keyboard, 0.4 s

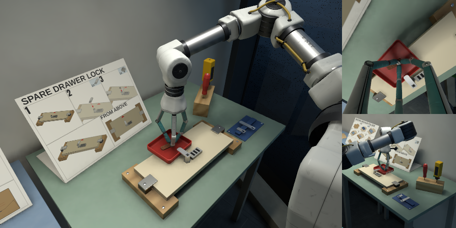R 20 556 603, 0 100 -1, 89 0 -45, 10, tips 0 -11 199, 10 6 199, -10 6 199. Base. Camera 625, 2 58 81, 100 -3 0

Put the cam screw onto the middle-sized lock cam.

> x10 thumb 0 6 -2 index -8 -6 -3 middle 9 -4 -3
